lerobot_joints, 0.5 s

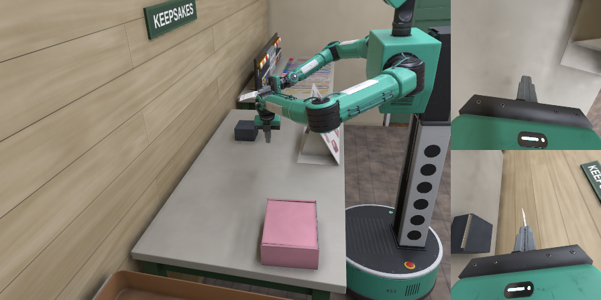R joints 63 63 -84 110 -71 -9 55, 658 -200 251, 73 68 -10, 9 5 99, 0. L joints 82 42 -94 99 89 -72 -34, 592 160 146, 0 -20 -98, -100 2 -1, 0. Torso joints 672. Base. Camera 461 1599 861, 20 -86 -46, -98 -18 -8
{"right_j1.pos": 62.7, "right_j2.pos": 62.7, "right_j3.pos": -83.7, "right_j4.pos": 109.7, "right_j5.pos": -71.0, "right_j6.pos": -8.7, "right_j7.pos": 55.1, "right_grip.pos": 0, "left_j1.pos": 82.2, "left_j2.pos": 42.0, "left_j3.pos": -94.1, "left_j4.pos": 99.5, "left_j5.pos": 88.7, "left_j6.pos": -71.7, "left_j7.pos": -34.1, "left_grip.pos": 0, "t1.pos": 671.5, "forward.pos": 0.0, "left.pos": 0.0, "turn_left.pos": 0.0}

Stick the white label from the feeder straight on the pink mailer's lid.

{"right_j1.pos": 88.9, "right_j2.pos": 62.9, "right_j3.pos": -103.5, "right_j4.pos": 117.7, "right_j5.pos": -29.8, "right_j6.pos": -16.0, "right_j7.pos": 27.2, "right_grip.pos": 0, "left_j1.pos": 82.4, "left_j2.pos": 42.1, "left_j3.pos": -94.0, "left_j4.pos": 99.6, "left_j5.pos": 88.9, "left_j6.pos": -71.8, "left_j7.pos": -34.1, "left_grip.pos": 0, "t1.pos": 669.1, "forward.pos": 0.0, "left.pos": 0.0, "turn_left.pos": 0.0}
